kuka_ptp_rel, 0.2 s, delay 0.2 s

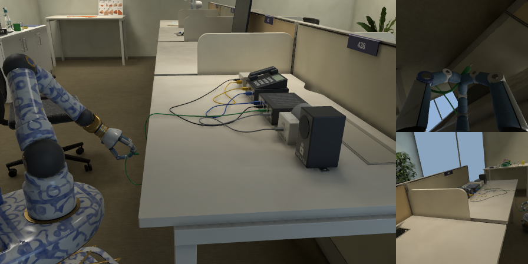R joints -82 46 -43 115 143 -32 -74, 485 185 562, 58 -48 -66, 66 -20 72, 1, tips 0 -10 133, 5 3 130, -8 6 134. Torso joints 190. Base. Camera -259 -949 1195, 65 66 -37, 71 -70 0

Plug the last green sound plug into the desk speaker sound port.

PTP_REL {A1 -0.98, A2 -5.43, A3 -1.10, A4 -0.81, A5 -0.07, A6 -4.64, A7 3.96}
GRIP(0.2)
